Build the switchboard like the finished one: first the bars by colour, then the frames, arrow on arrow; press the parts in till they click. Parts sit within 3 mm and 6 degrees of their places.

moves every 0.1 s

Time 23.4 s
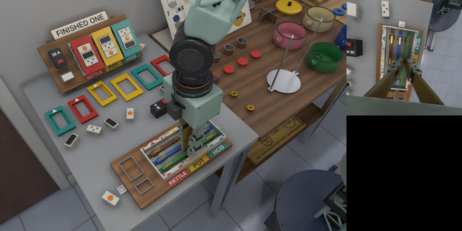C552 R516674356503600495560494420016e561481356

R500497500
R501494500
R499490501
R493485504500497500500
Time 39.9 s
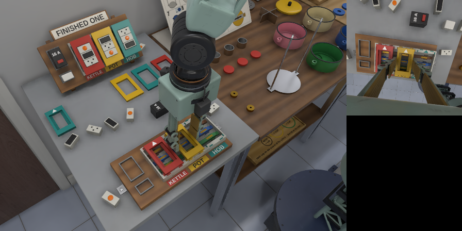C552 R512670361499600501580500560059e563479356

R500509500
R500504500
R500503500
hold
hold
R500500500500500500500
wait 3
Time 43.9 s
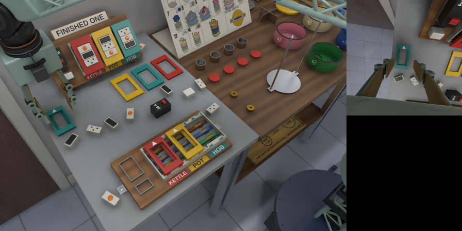C552 R415671386503600499580498560072e523549370

R492509501
hold
hold
hold
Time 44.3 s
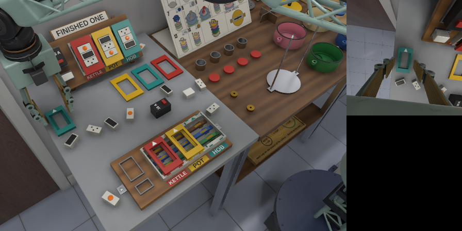C552 R413674386501600500580500560072e523550370

R500508500
R500514500500500501500
R500517500
R500512500500500501500
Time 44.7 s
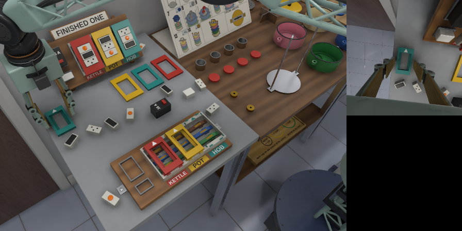C552 R413678386500600500580500560072e523552370

R500507500
R500503500500500500460
R500501500500500500460
R500500500500500500460
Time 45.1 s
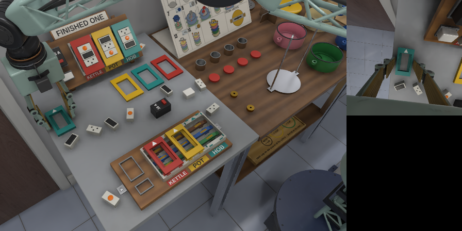C552 R413680386499600500580501560064e522553370

R501500500500500500460
R500500500500500500490
R500500500500500500490
R500498500500500500490
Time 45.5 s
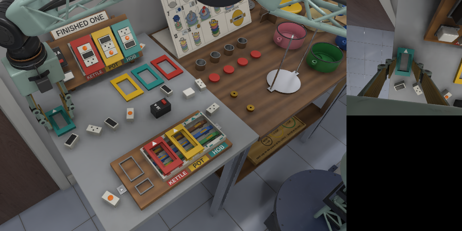C552 R413680386499600500580501560059e522552370

R505489500
R511480499
R526476497
R539479495
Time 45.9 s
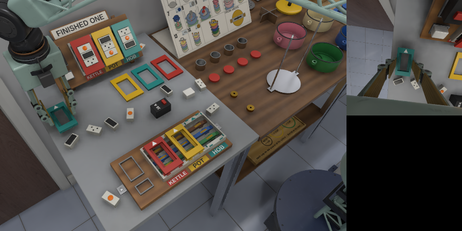C552 R418674386499600500580501560059e526541370

R550482494
R557483494
R561486493
R563488493
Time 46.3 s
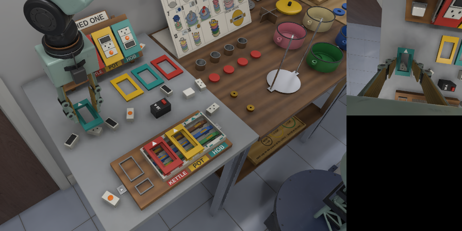C552 R441668383496600500580503560059e538513368

R564490493
R564492493
R564493493
R563494493
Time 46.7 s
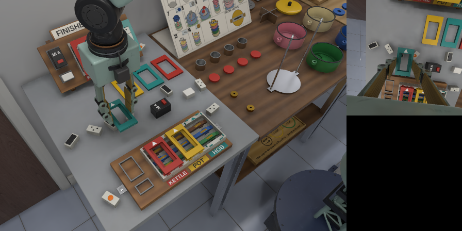C552 R468664379496600500580503560059e551494367

R563495493
R563496493
R564497493
R564498493
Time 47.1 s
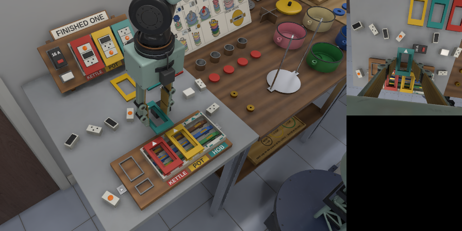C552 R494662376497600500580503560059e563480366

R563500493
R563502493
R556506494
R545512495
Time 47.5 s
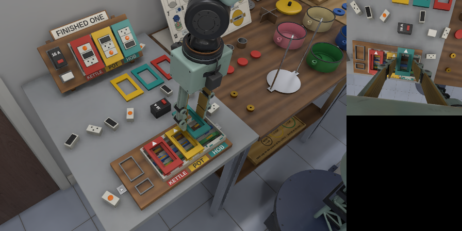C552 R520663373497600500580503560059e572471365

R528515497
R512515499
R502510500
hold
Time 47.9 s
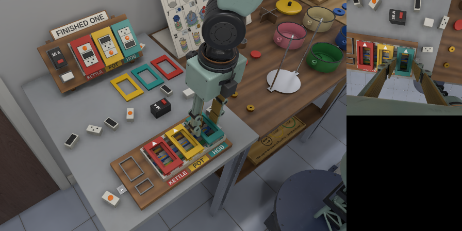C552 R527668372499600500580501560059e570473365

R499501500
hold
hold
R500501500
R500503500501500499500
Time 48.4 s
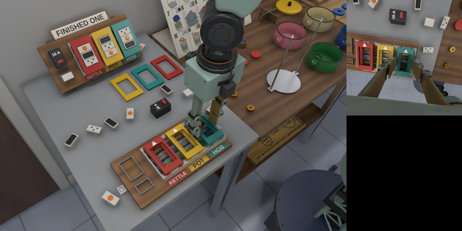C552 R527668372499600500580501560059e570474365

R500503500
R499502500
R499501501
R499501501
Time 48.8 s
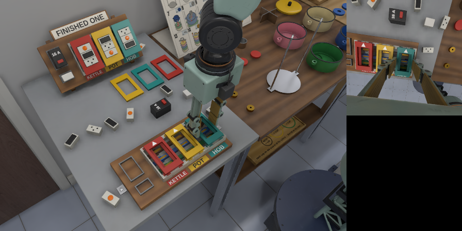C552 R527669372501600501580499560059e569475365

R499501501
R499501501
hold
R500501500
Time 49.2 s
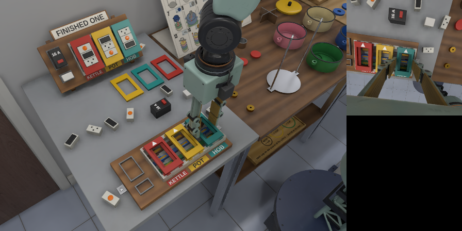C552 R527670372501600500580499560059e568475365

hold
hold
R500505500
R500509500
